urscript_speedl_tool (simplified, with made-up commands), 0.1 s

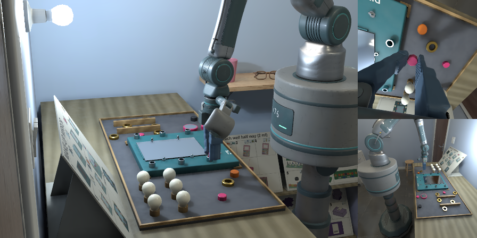R 109 578 1314, 1 100 -5, 27 -5 -96, 22. Base. Camera 663, 0 34 94, 100 -1 0

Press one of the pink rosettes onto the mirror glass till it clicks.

speedl(in_tool([-0.068, -0.216, 0.024, 0.00, 0.00, 0.00]), a=5)
rq_move(215)
set_base([0.000, 0.000, 0.00])
